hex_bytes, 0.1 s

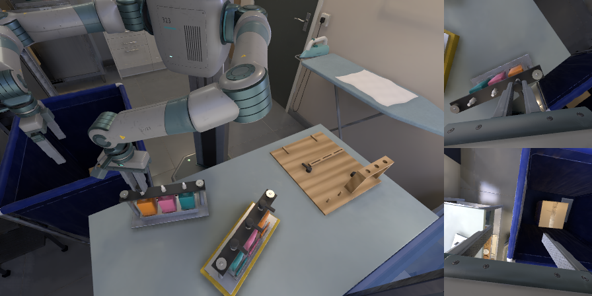R -598 559 505, 0 100 0, -46 0 89, 128. L -272 592 358, -1 100 -1, -100 -1 9, 22. Base. Camera 789, 1 74 67, 100 -1 0

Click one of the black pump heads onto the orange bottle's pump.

80080080080080080000080F7F3800800800800E73800800800
